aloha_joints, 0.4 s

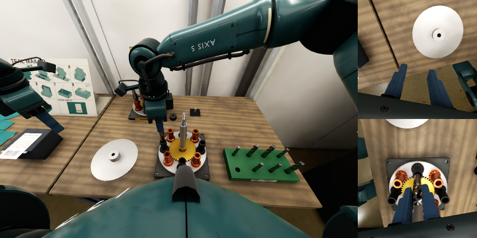R joints 119 0 -107 95 -61 73 -16, 362 75 191, -1 0 -100, 98 20 -1, 16. L joints 142 86 -122 124 -76 104 9, 320 371 230, 0 -1 -100, -50 -87 0, 36. Torso joints 409. Base. Camera 110 3 488, 69 3 -72, 4 -100 0
[2.481, 1.506, -2.130, 2.164, -1.324, 1.823, 0.154, 0.33, 2.069, 0.007, -1.867, 1.655, -1.066, 1.276, -0.282, 0.14, 0.409, 0.000, 0.000, 0.000]

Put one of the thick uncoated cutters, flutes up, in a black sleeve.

[2.481, 1.506, -2.130, 2.165, -1.324, 1.823, 0.155, 0.33, 2.055, 0.011, -1.879, 1.670, -1.082, 1.253, -0.274, 0.00, 0.410, 0.000, 0.000, 0.000]
